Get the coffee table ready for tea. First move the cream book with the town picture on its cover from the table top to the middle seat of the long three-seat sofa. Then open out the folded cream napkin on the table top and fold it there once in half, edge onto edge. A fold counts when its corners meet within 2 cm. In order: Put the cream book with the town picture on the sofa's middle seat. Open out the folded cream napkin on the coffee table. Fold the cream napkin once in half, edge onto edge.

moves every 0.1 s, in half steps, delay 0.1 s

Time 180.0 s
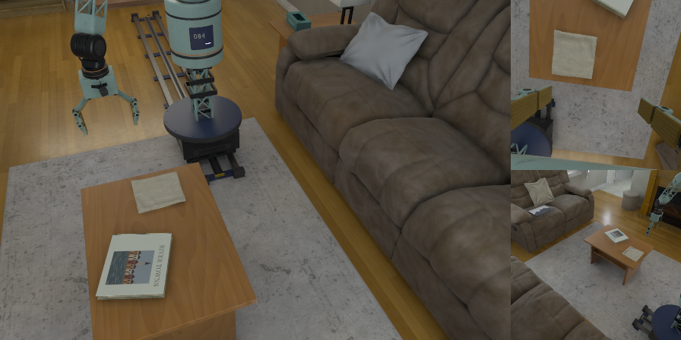C541 R357725570500600500407500463176e377544636

hold
B504500500
B515500500
B531500500
B545500500
B554500500
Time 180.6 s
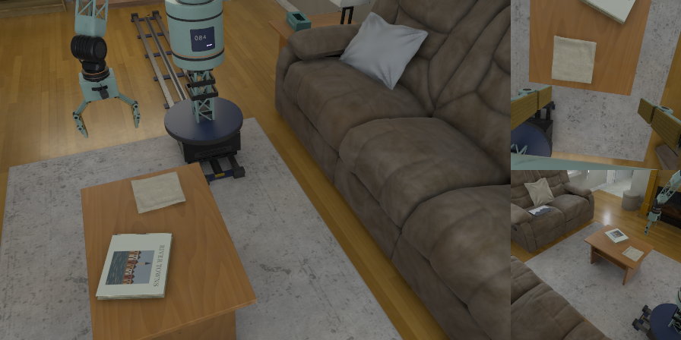C541 R360724563500600499407500463176e379544631

B556499500
B554499500
B545500500
B532500500
hold
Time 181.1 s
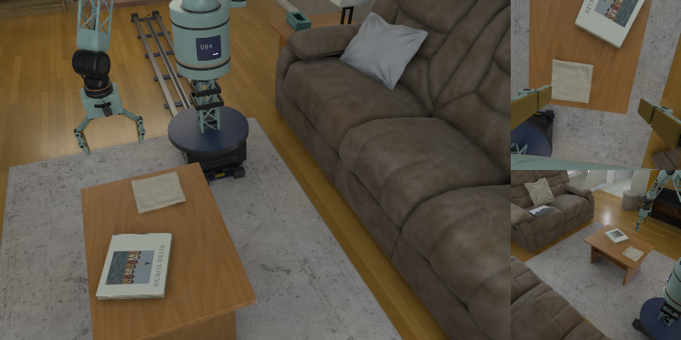C541 R370725538500600500407500463176e389545606

hold
hold
hold
hold
hold
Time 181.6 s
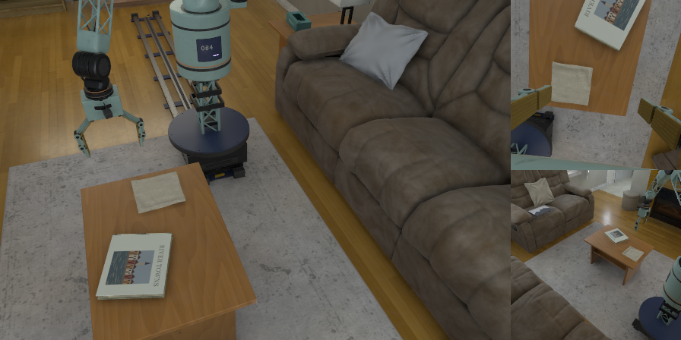C541 R370725537500600500407500463176e390545603

R500506500
R500516500e500516500
R500532500e500532500
R501546501e500546500
R500554500e500552497
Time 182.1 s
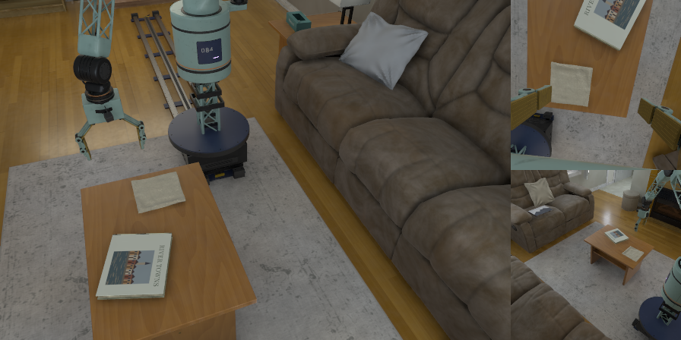C541 R370729537500600500407500463176e390548603

R500556500e499554496
R500550500e500548497
R500542500e500542500
R500540500e501540501
R500542500e501542501
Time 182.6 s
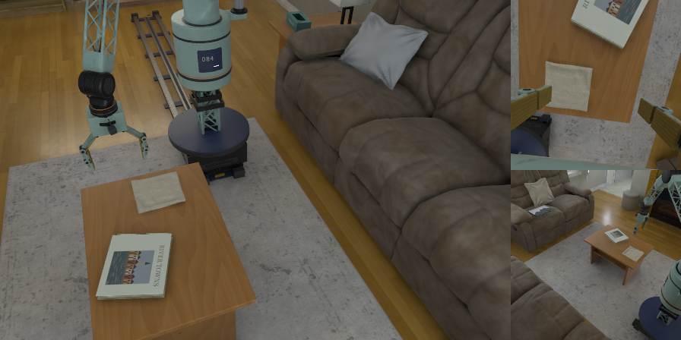C541 R370742537500600500407500463176e390560602

R500544500e500546500
R500546500e500546500
R500540500e501540501
R500526500e501528504
hold
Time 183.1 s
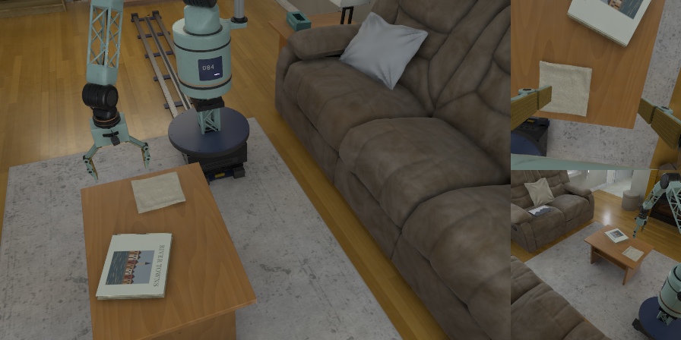C541 R370753537500600500407500463176e390572602

hold
hold
hold
hold
R500502494497504497460
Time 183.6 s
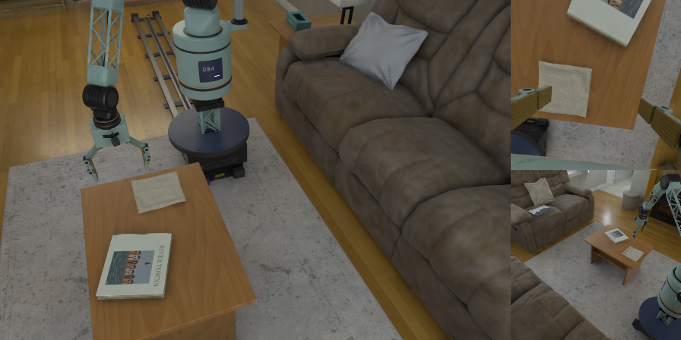C541 R370753537500600500407500463176e390573603

R498504486493510495460
R494508473486518494460
R493510463481524491460
R492512456478530491460
R492514453475532490460
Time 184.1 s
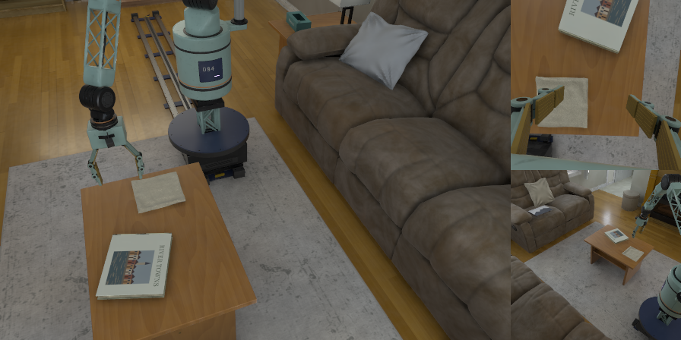C541 R369755531504599490403502477129e387574603

R492514450475532493463
R488514449476532498500
R488514446476534500500
R490516444477534502500
R488514446480534505500
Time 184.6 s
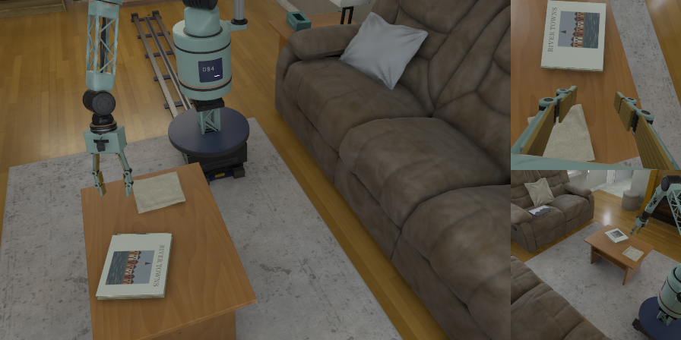C541 R366759518501595470400503506085e385577602

R490512442481534509500
R490514442483534511500
R490514439484534512500
R487512436485536514500
R490512436487536515500
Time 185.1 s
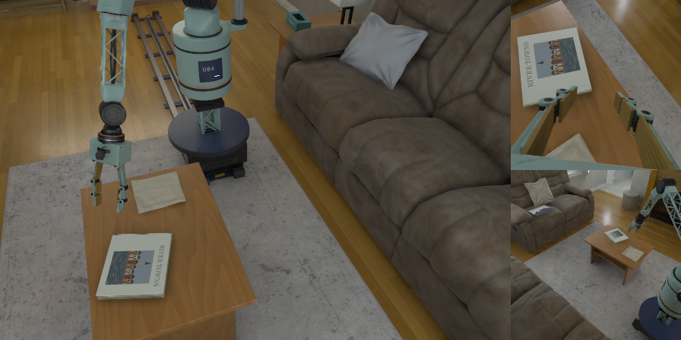C541 R363763504485590459406500534085e391584597

R487514436489540515500
R490516436491540517500
R488514440491540514500
R488516440491538514500
R490514442491538511500
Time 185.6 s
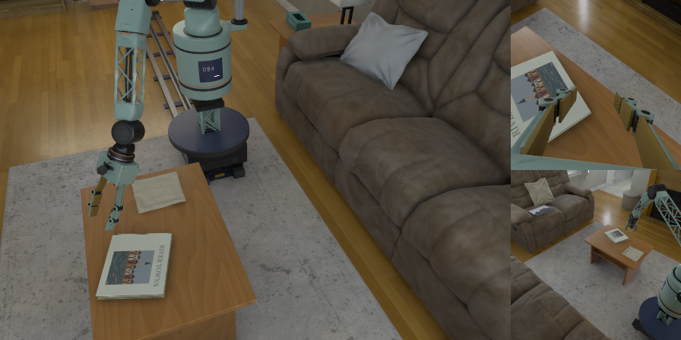C541 R360767489463584461423495564085e403597589

R491518443491540508500
R491518446491540505500
R491522449493540501500
R491524451492538497500
R492528453492536494500
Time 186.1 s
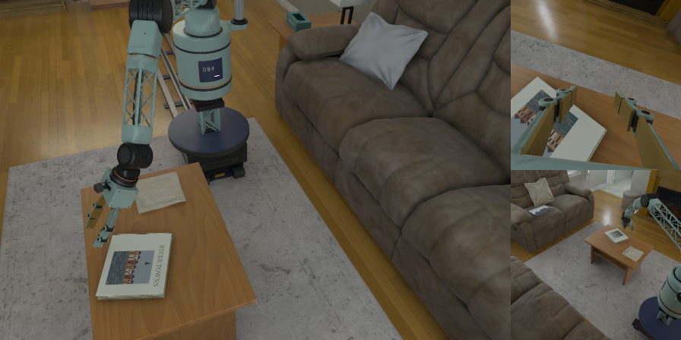C541 R358771476449582474451497587085e411617582

R491530454491536490500
R492532456491534487500
R492532459491532484500
R493532463489528483500
R494528470489522483500
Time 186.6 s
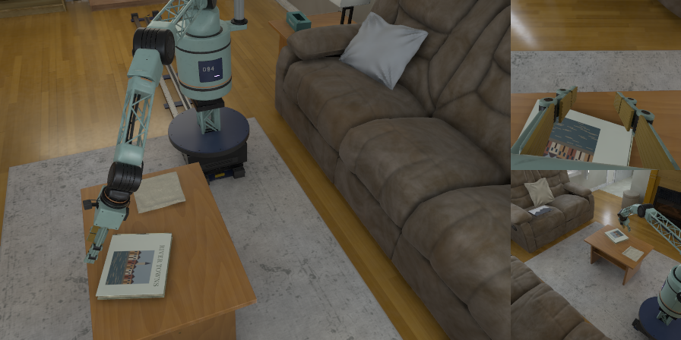C541 R356779465453587486481505598085e410644578

R495520480491514487500
R496510487
hold
hold
hold
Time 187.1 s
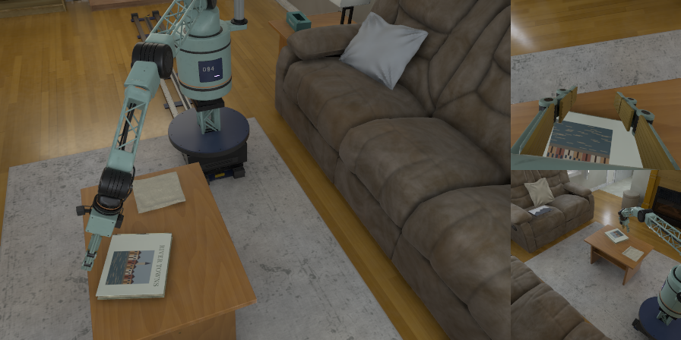C541 R355783462459590487491510599085e407657579

R500516500
R501534501
R503552503
R506550500
R518534499
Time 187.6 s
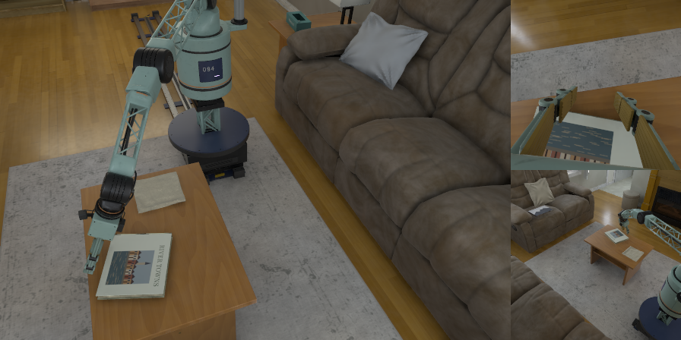C541 R356789462459590486490510599085e407662579

R530514500
R535498500
R538500500500498500500
R547502495500490500500
R561502490500480500500
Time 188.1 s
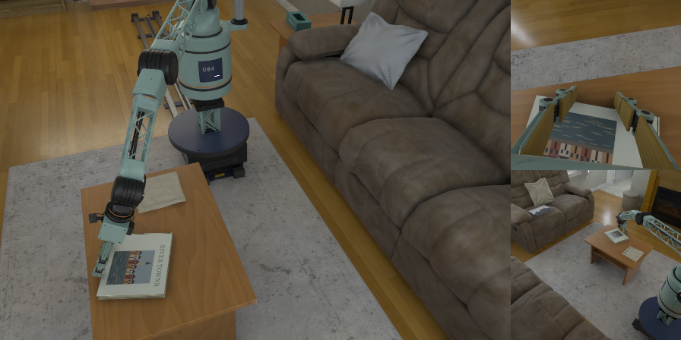C541 R363792462458590485489511599085e411663579

R573502487501474499500
R576500488501472499500
R574500492501474499500
R575500496500476497500
R574500500500476497500
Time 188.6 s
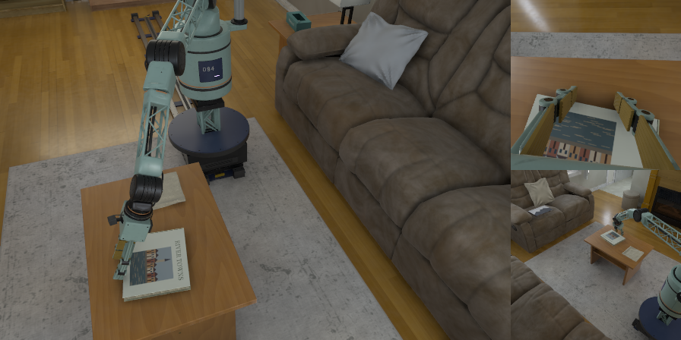C541 R381792459462589477469511594085e419654577

R573498503501476499500
R573498506501478499500
R572498510501482499500
R572498516501484499500
R570498520501484499500
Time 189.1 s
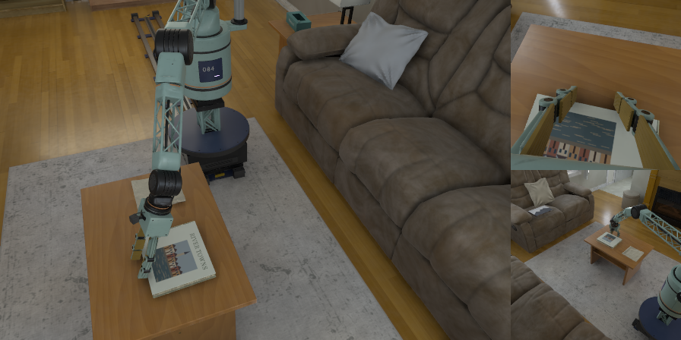C541 R399792460467590470452511587085e428643577

R568498524500486497500
R568498527501488499500
R565500530501492499500
R565500532503492497500
R564500537
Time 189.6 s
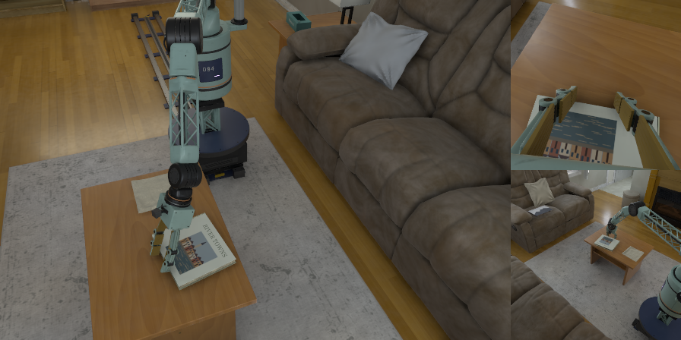C541 R416792466470589466443512582085e437634578

R561500539
R562500538503498500500
R561500539
R559500541
R559502541
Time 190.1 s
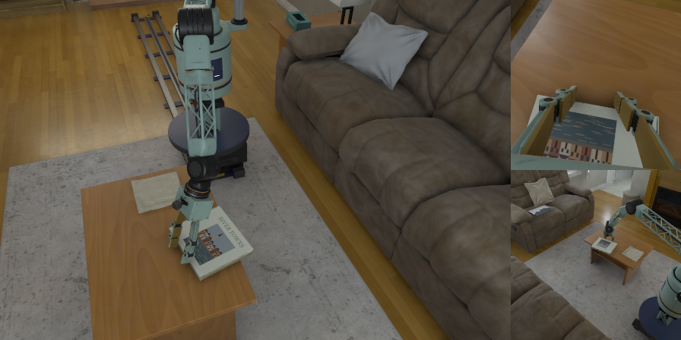C541 R432792476471590466441512580085e447626579

R552502536
R541502527
R521502514
hold
R504504504
